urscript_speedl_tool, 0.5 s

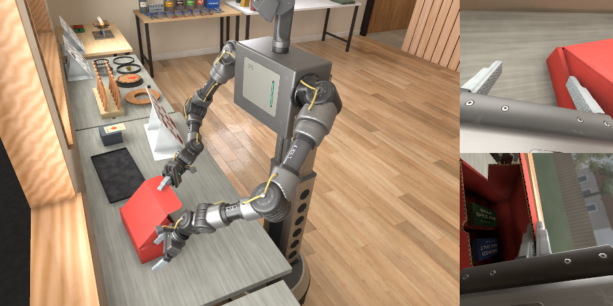R -259 927 1062, -39 9 -92, -9 -99 -6, 3. L -243 1032 817, -65 76 -6, -12 -2 99, 110. Base. Camera 1125, 1 57 82, 100 -3 0

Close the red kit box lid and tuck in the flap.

speedl(in_tool([-0.021, 0.011, 0.031, -0.58, 0.00, -0.40]), a=5) # right
rq_move(254) # right
speedl(in_tool([0.000, 0.000, 0.000, 0.00, 0.00, 0.00]), a=5) # left
rq_move(1) # left
set_base([0.000, 0.000, 0.000])
